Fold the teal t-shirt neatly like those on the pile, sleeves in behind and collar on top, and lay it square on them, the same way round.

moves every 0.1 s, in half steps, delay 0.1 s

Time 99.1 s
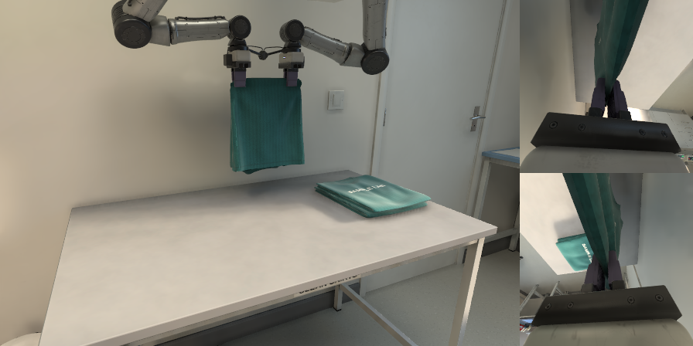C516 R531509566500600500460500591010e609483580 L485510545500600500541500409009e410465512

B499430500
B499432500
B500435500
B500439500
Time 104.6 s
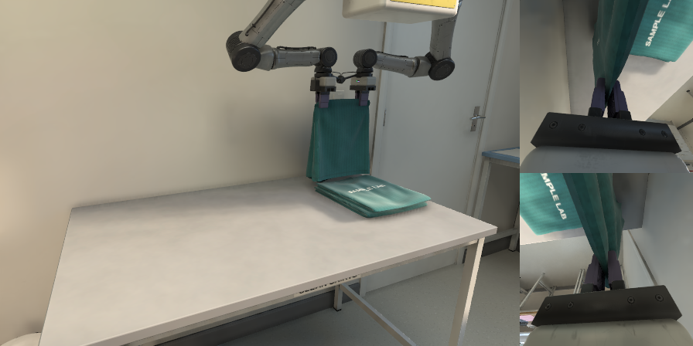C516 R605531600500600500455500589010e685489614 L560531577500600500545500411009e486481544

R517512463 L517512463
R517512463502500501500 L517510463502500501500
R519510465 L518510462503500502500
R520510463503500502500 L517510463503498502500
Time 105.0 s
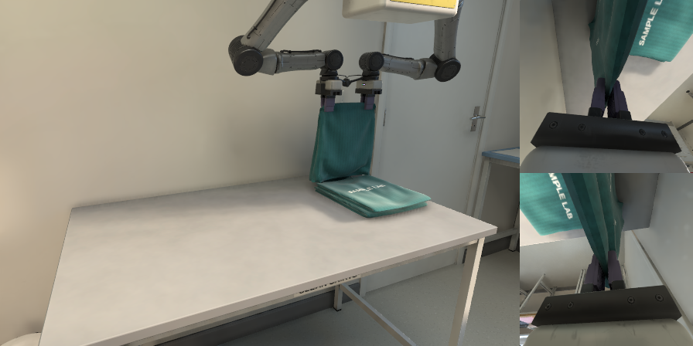C516 R609533592499600501455499589010e689490609 L564533570499600501545501410009e488485541

R517510463503500502500 L517512463503500502500
R517512463504500501500 L518512466506500502500
R518514466506500502500 L516514465506500502500
R518516466505500503500 L516516465505500503500
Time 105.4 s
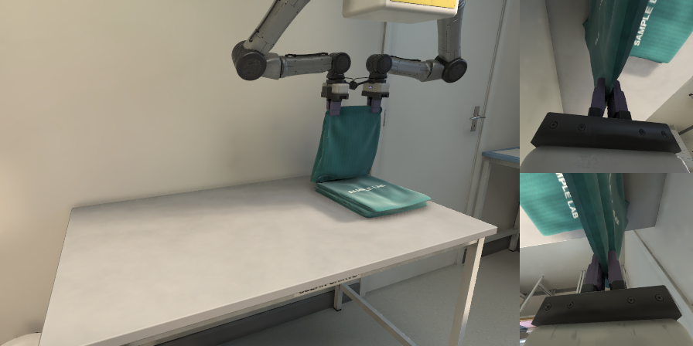C516 R613536584498600504455495589010e692492605 L568536562498600505545505411009e490488537

R515518467505500503500 L518518466505500503500
R515520467508498503500 L517520468508500503500
R517522468508500503500e519508465 L515522467508500503500
R517522468507500504500e520506463 L515522467507500504500
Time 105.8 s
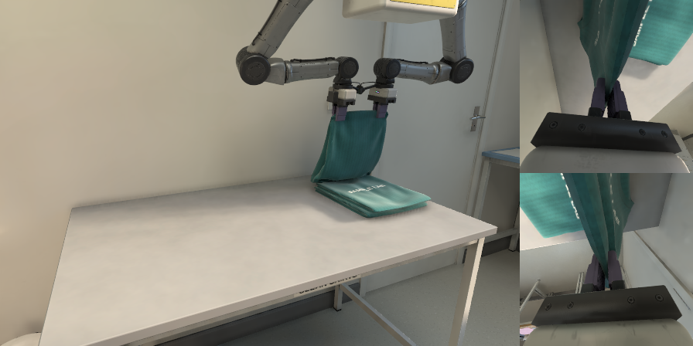C516 R617540577496599509455490589010e696493600 L572540555496599509545510411009e494492533

R516522470507500504500 L516522470507500504500
R515522471509500504500 L516522470508500503500e516514487
R516524470509500504500 L514522468509500504500
R516524470509500504500 L514524468509500504500
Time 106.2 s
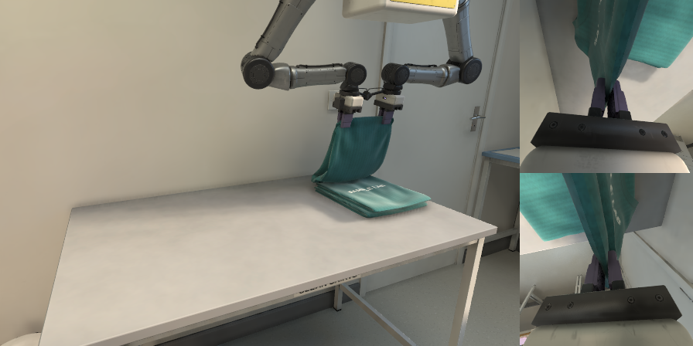C516 R620545571493599515456483588010e700494593 L575545548493599515544516412009e497496530

R516524470508500506500 L516524470508500506500
R516524470508500506500 L515524471508500506500
R516524470509500504500 L515524471509500504500
R513524473509500504500 L512524472509500504500
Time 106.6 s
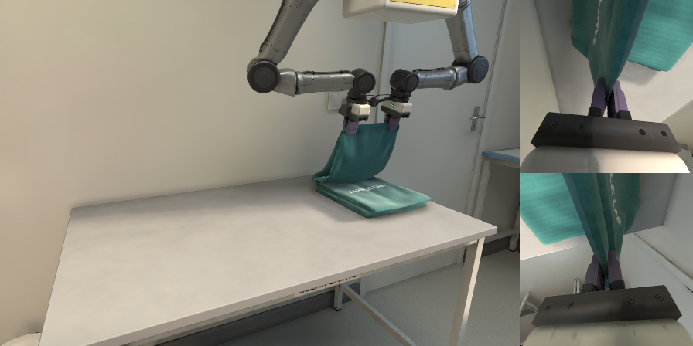C516 R624550564489597521457476587010e703494587 L578550542489597521543524413009e502499526

R507514483 L507514483
R503504495 L503504495
L499500502
hold
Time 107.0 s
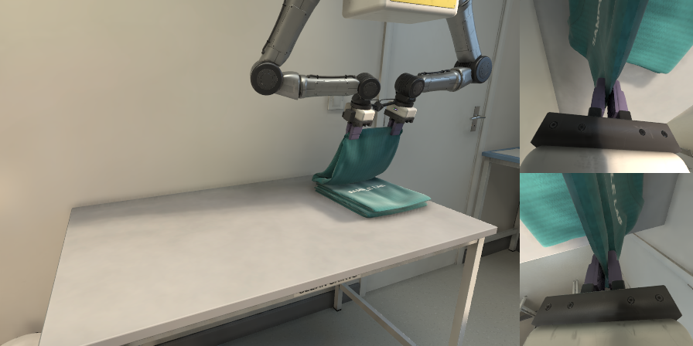C516 R625553561488596524457473586009e704495584 L580553539488596524543527414009e504501523

R500500500502500501500
hold
hold
L500500500502500501500
hold
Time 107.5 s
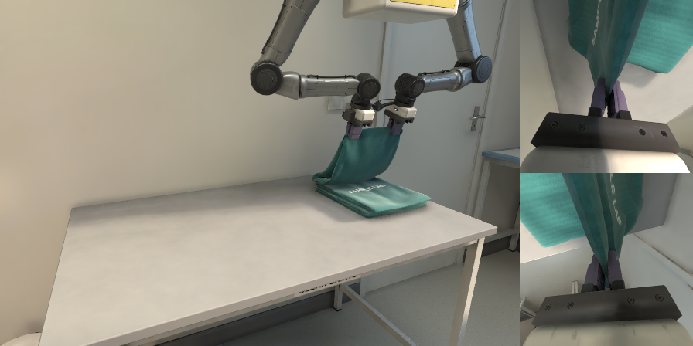C516 R625553561488596524457473586009e704495584 L580553539488596524543527414009e504501523

hold
hold
hold
R507510490504500501500 L504510491504500501500
R512520479509500504500 L509520480508500503500
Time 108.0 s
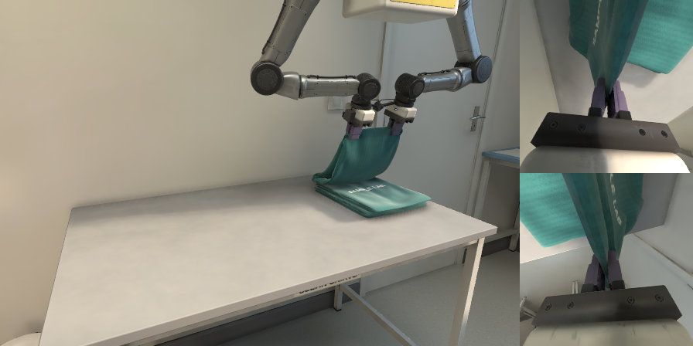C516 R625553561487596525457472586009e704495584 L580553539488596525543528414009e504501523

R513524473511500505500 L513524473508500506500
R511524476511500505500 L515522474511500505500e524512490
R511524476509498504500 L511524476511500505500
R512524475510498507500 L511526473511500505500
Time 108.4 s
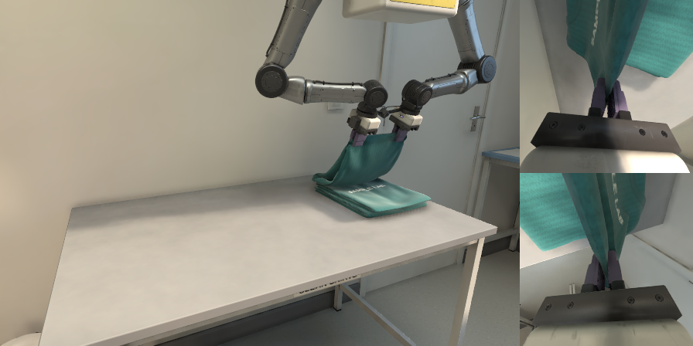C516 R628558556485593532458464584009e705495579 L583558533484594532542535416009e508504520

R512524475510500507500 L512526475511500505500
R513526477511500505500 L513524477511500505500
R510526478511500505500 L510524478510500507500
R510526478511500505500 L510526478511500505500
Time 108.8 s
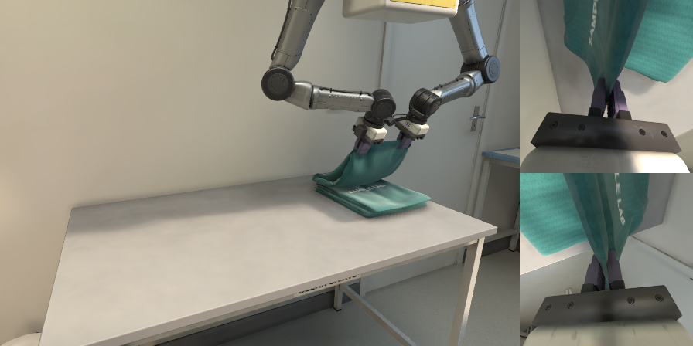C516 R630564551481590539459457580009e705496574 L585564528481590539540544419009e513506516

R513526477511500505500 L510526478511500505500e523510472
R512526479511500505500 L510526478509500504500e522508460
R510526478511500505500 L511526476509500504500
R510528478511500505500 L510528478511500505500
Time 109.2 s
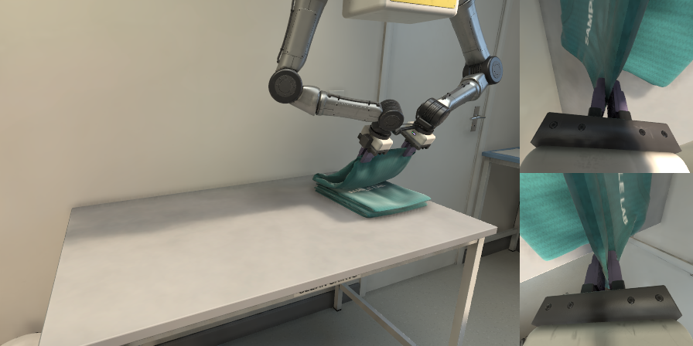C516 R633570546477586546461449577009e704497569 L588570523477586545539551423009e519508510

R512528479510500507500e488510482 L509528480513500506500
R511528481510500507500 L510528478513500506500e530506470
R511528481513500506500 L511528481511500505500e531504458
R510528478513500506500 L510528478511500505500
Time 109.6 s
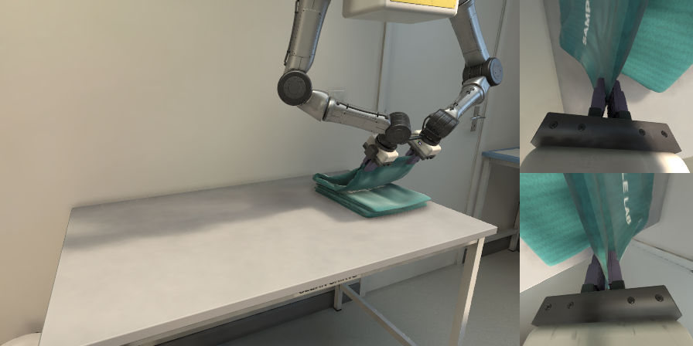C516 R635576542473581553464441572009e702499565 L590576519474581553536559428009e525510505

R512528479513500506500 L510528478513500506500
R509528482513500506500 L511528481514500507500
R509528480513500506500 L509528480514500507500
R510528478513500506500 L509528480513500506500
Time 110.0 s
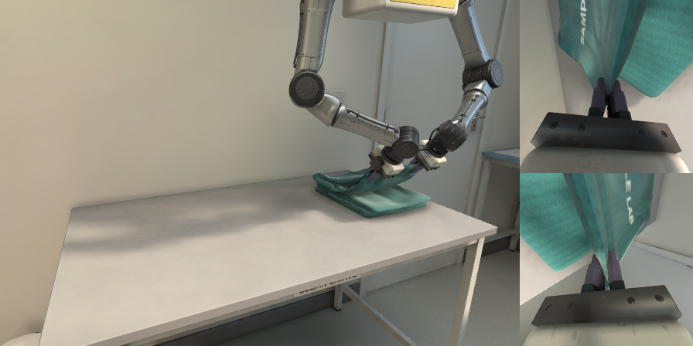C516 R637582537470574560467433566009e699501559 L592582515470574560533567434009e533511499

R511528481514500507500 L509528480513500506500
R511528481514500507500 L511528481513500506500
R509528480513500506500 L512528479513500506500
R511530481514500504500 L509530480514500507500
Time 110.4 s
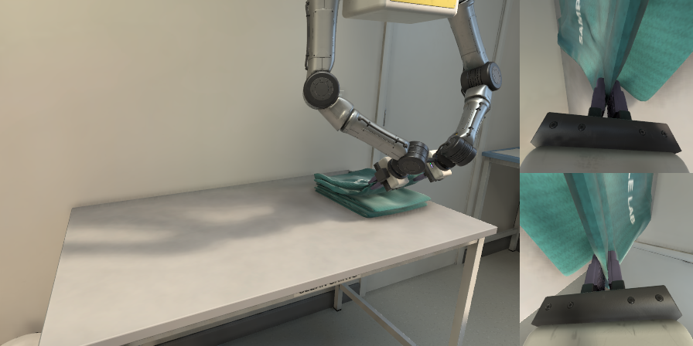C516 R639588533466566567470425559009e693504551 L594588511467566567530575441009e543511496

R509530482516500506500 L509530480514500507500
R509528482513502506500 L509526482512500508500
R506516487507502504500 L506516487
R502506497502500501500
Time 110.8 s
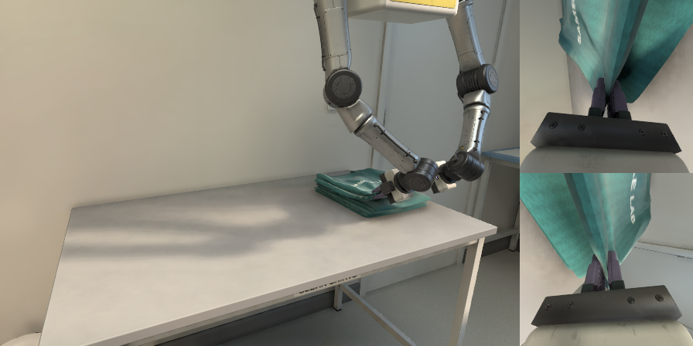C516 R641595529463558573474418551009e685506543 L596594507463557573525582449009e557510492

hold
R500500500
hold
hold
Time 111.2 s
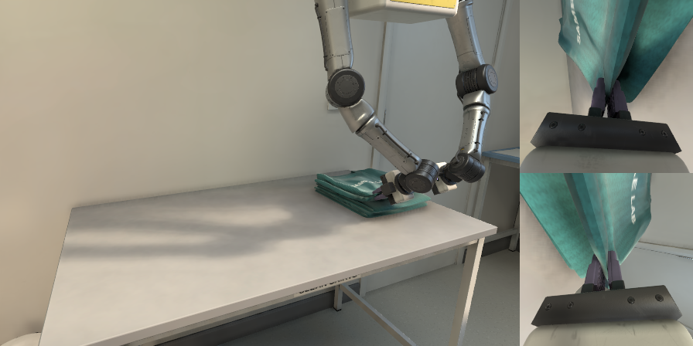C516 R641595529463558573474418551009e683506542 L596595506463558573526582448009e559510491

hold
R500498500500500500519 L500500500500500500520
hold
hold
hold
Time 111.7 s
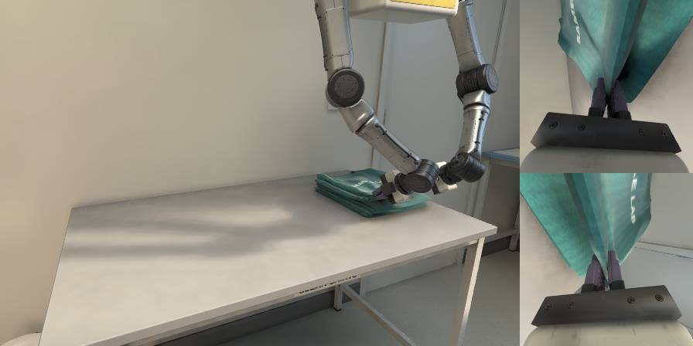C516 R641595529463558573474418552014e684506542 L596595506463558573526582448009e559510491

hold
hold
hold
hold
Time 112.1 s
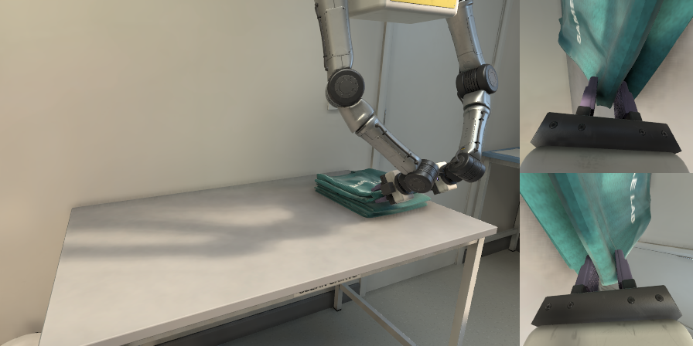C516 R641595529463558573474418551028e684506542 L596595506463558573526582448029e559510491

R502500497 L502498497
R505498489 L505496489
R508494481 L509494482
R510492478 L510494478
R511492476 L511494476
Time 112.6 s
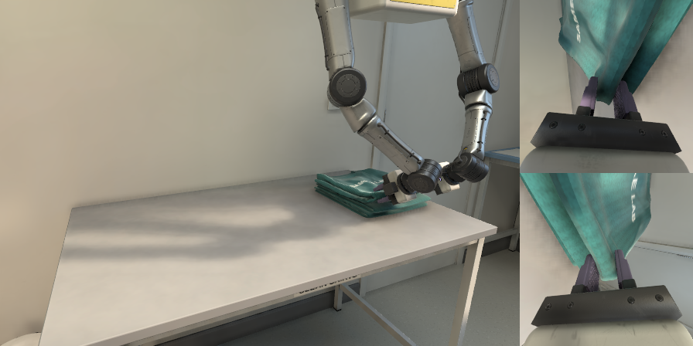C516 R642594526463558573474418551028e684506540 L597594504463558573526582448029e560509490

R513492473 L513492473
R515492471 L515490471
R515492471 L515490471
R513492473 L513492473
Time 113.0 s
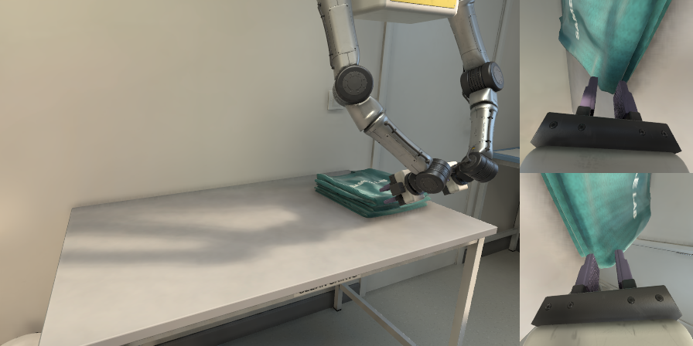C516 R645592521463558573474418551028e684504537 L600592498463558573526582448029e563508487

R512492475 L512492475
R511494476 L511494476
R508494481 L509494482
R505496489 L506496487
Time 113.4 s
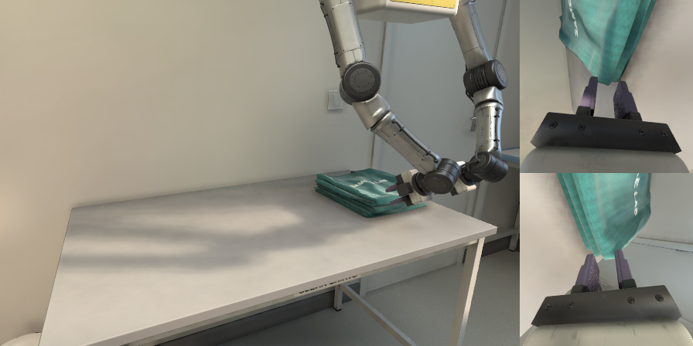C516 R648591515463558573474418551028e684503533 L603591493463558573525582448029e567506484

R503498495 L503498495
hold
hold
R503490499497500498540 L498490499497500498540
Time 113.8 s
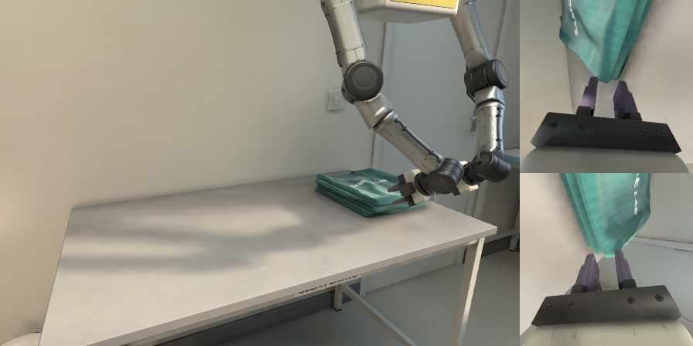C516 R648590514463557573474418551028e685503532 L603590492463558573526582448029e568506483

R504478498491502496540e533496527 L497478498492500494540
R506470499487502494540 L494470498489500495540e431510495
R504466501487500494540 L495466497487502494540e433506491
R507460500486500493540 L494460494484502492540e432500486
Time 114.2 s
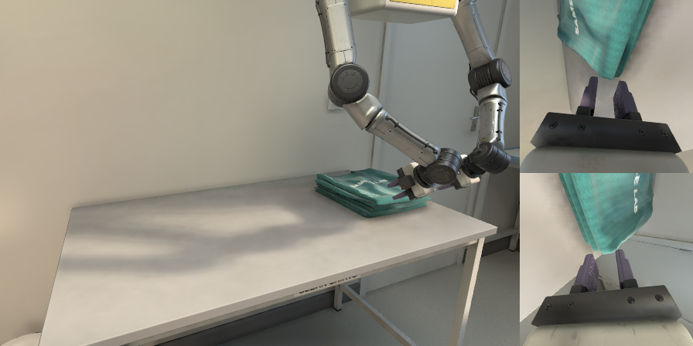C516 R649585514466564569472423557035e690502536 L603585491465563569528577443033e559507482

R507456500483500493540 L493456496483502493540e433494481
R507454500481502492540 L492454497481502492540
R508450498481502492536 L493450496482502491539
R507446497480500491500 L492446494481502489500
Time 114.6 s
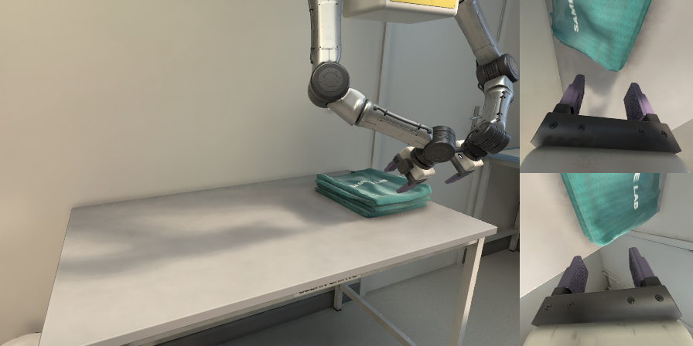C516 R651576514471574560468433567071e701498543 L602575490471575560532567433068e545507479

R508446498480500491500 L493446493480502491500
R508446498480502491500 L493446493480502491500
R509446497481502489500 L493446493480500491500
R508446496481502489500e529480522 L493446493480500491500e461492498
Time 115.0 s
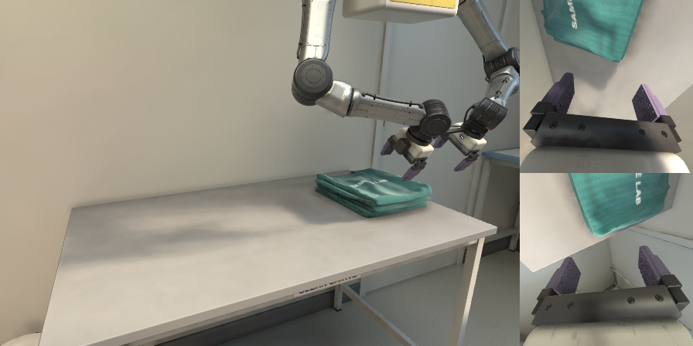C516 R653564513477585548464447577094e710493549 L600564489477585548536553423094e533505477

R508450498480502491500 L494448494480502491500
R507452500481502492500 L493452496482502491500
R508454496483500493500 L493454493482500491500
R507458497486500493500 L494458494483500493500e478486483
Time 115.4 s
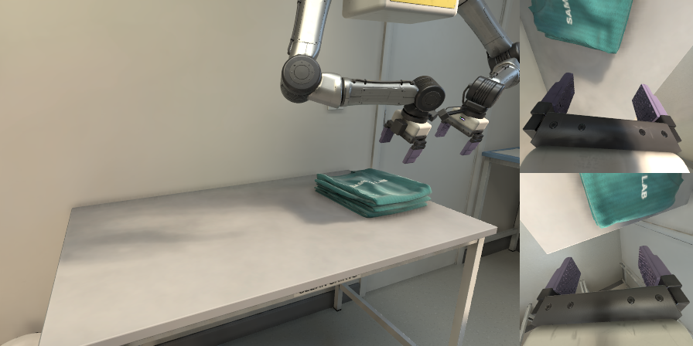C516 R654553513484592535462462584094e716489553 L599553487484592535539538416094e525503476

R507462500486502493500 L496462495484502494500e485482473
R506468499487502494500 L496468495489502495500e487486477
R504474498491500496500 L496472495492500494500
R503484499495500497500 L498484499495500497500
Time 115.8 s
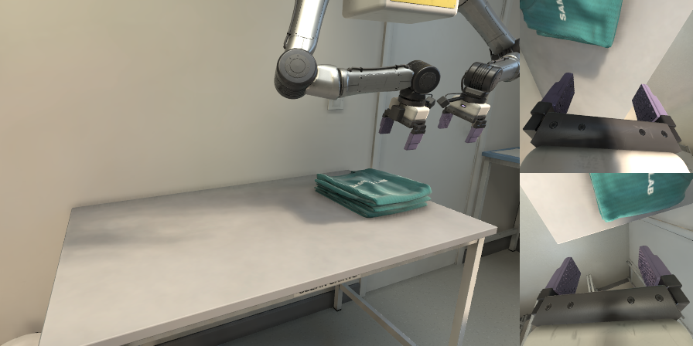C516 R656545512489596525461472588094e720485555 L598545486489596525539528412094e522500472

hold
L500500500
hold
hold
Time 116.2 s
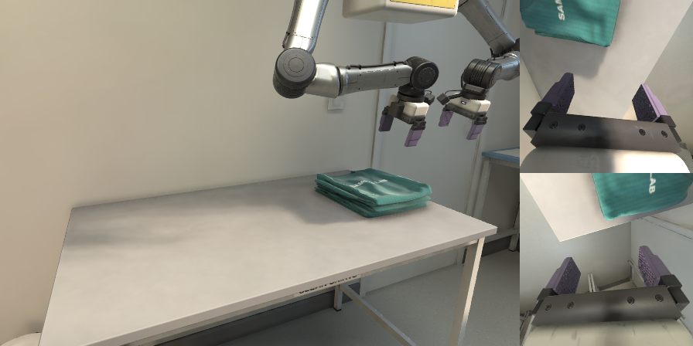C516 R656543512490597524460474588094e721485555 L597543486490597524540526412094e521499471

hold
hold
hold
hold
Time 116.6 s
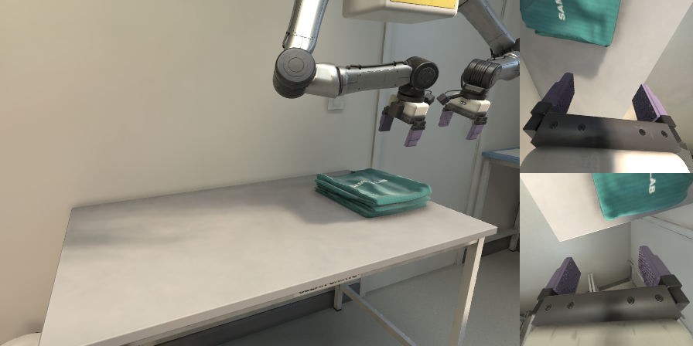C516 R656544512490597524460474588094e721485555 L597543486490597524540526412094e521499471

hold
hold
hold
hold
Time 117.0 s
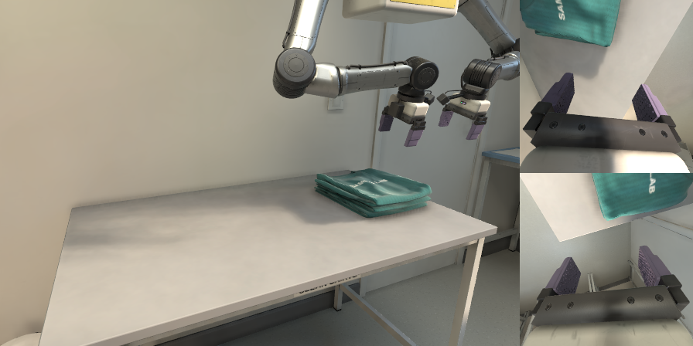C516 R656544512490597524460474588094e721485555 L597543486490597524540526412094e521499471

done
